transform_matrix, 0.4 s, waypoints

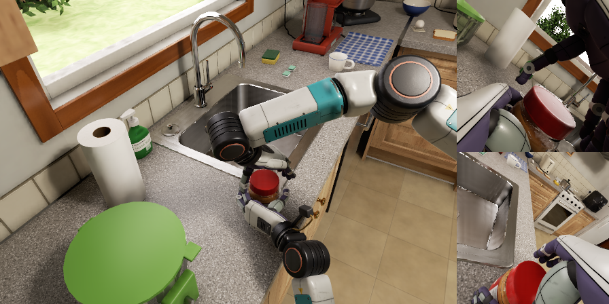R 579 -166 110, 1 -1 -100, -45 -89 0, 93, tips 15 -10 122, 21 103 119, 4 105 123, -13 105 119, -28 102 98. L 582 -175 59, 35 -91 -21, -93 -36 0, 93, tips 15 10 122, 21 -103 119, 4 -105 123, -13 -106 119, -28 -102 98. Camera 360 314 668, 41 -62 -66, -85 -53 -4
right matrix: 0.895 -0.447 0.006 0.579 -0.447 -0.895 -0.005 -0.166 0.008 0.002 -1.000 0.110; gripper: 0.093; thumb: 0.015 -0.010 0.122; index: 0.021 0.103 0.119; middle: 0.004 0.105 0.123; ring: -0.013 0.105 0.119; little: -0.028 0.102 0.098
left matrix: 0.074 -0.933 0.351 0.582 -0.195 -0.359 -0.913 -0.175 0.978 -0.001 -0.208 0.059; gripper: 0.093; thumb: 0.015 0.010 0.122; index: 0.021 -0.103 0.119; middle: 0.004 -0.105 0.123; ring: -0.013 -0.106 0.119; little: -0.028 -0.102 0.098

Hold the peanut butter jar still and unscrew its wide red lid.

right matrix: 0.895 -0.447 0.006 0.576 -0.447 -0.895 -0.005 -0.167 0.008 0.002 -1.000 0.111; gripper: 0.084; thumb: 0.015 -0.001 0.122; index: 0.021 0.095 0.121; middle: 0.004 0.096 0.123; ring: -0.013 0.097 0.120; little: -0.028 0.095 0.102
left matrix: 0.072 -0.936 0.344 0.579 -0.196 -0.352 -0.915 -0.177 0.978 -0.001 -0.209 0.059; gripper: 0.084; thumb: 0.015 0.000 0.122; index: 0.021 -0.095 0.121; middle: 0.004 -0.096 0.123; ring: -0.013 -0.096 0.119; little: -0.028 -0.095 0.102
